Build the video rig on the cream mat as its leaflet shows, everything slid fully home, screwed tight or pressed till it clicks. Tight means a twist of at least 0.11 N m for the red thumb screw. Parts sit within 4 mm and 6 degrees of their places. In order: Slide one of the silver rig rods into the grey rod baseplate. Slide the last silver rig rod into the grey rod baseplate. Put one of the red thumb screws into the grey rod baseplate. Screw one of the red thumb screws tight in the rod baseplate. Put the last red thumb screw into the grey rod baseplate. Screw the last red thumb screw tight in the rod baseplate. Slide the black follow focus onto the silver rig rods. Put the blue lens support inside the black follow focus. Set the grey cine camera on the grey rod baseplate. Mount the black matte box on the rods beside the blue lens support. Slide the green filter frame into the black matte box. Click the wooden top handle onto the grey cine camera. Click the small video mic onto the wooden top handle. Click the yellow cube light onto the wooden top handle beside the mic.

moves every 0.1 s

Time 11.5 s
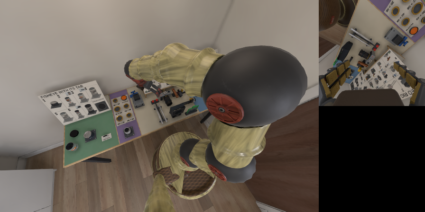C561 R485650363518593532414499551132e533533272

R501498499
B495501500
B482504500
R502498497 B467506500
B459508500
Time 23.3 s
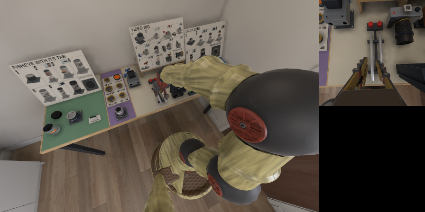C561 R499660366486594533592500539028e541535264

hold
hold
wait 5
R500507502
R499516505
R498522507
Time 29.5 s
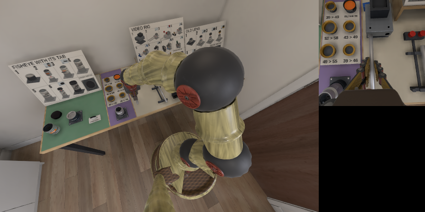C561 R455664365487594532592500538014e523539281

R494498516
R492499522
R492499522
R493498519
R494498517
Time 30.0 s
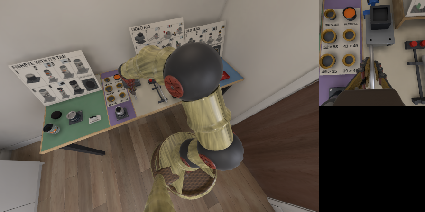C561 R450664375487594531592500538014e518541288

R496498514
R497498509
hold
R499498502
hold
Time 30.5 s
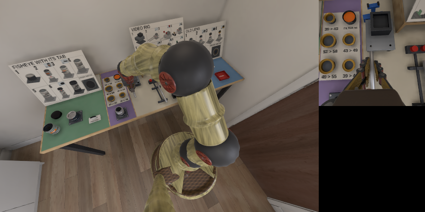C561 R449664380487594531593500538014e516543292

hold
R500499501
R500499500501499501514
hold
hold
hold
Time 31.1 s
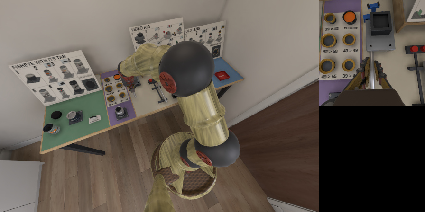C561 R449664379487594532592500538015e516543291

R501499500500500500500
hold
hold
hold
hold
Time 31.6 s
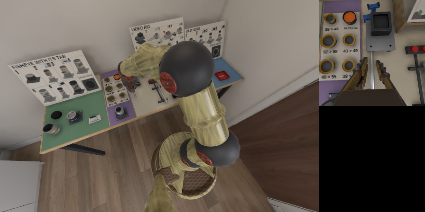C561 R449665379487594532592500538028e516543291

hold
R502488496
R505477492
R513471489
R523474489499500499500
R536483491499500498500
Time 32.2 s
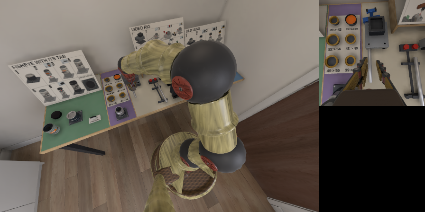C561 R454655375487594532592500538028e523538284

R547493493499500497500
R552499494498500497500
R553499494498500497500
R553499493499501496500
R552498493499501496500
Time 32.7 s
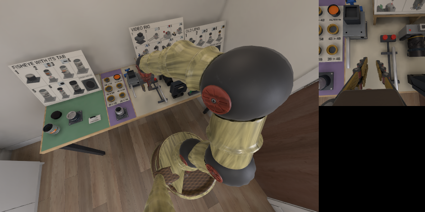C561 R481653372491595530592496539028e534535274

R552499493499500496500
R551499494499500496500
R546503495499501496500
R538507497499501497500
R523512500
